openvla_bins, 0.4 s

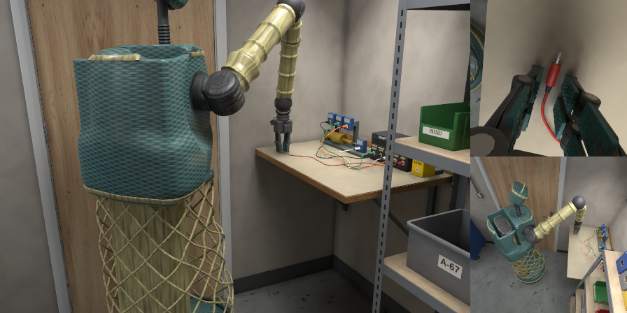R 239 -40 2081, 2 96 27, 94 -11 33, 25. Base. Camera 564, -2 -96 -28

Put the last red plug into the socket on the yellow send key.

128 133 130 128 128 128 57 128 128 128
